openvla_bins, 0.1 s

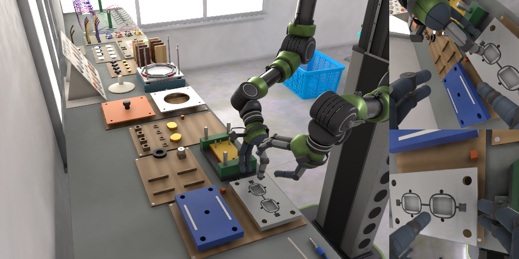R 180 128 1053, -3 99 15, -38 -15 91, 62, tips 0 -40 145, 12 39 147, -12 39 147. L 204 85 908, -60 29 74, 57 81 15, 61, tips 0 40 145, 12 -39 147, -12 -39 146. Base. Camera 737, -3 -85 -52

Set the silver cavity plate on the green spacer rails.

128 128 128 128 128 128 126 128 128 128 128 128 128 128 128 128 129 132 129 139 112 113 125 128 128 128 128 128 128 128 128 128 128 128 128
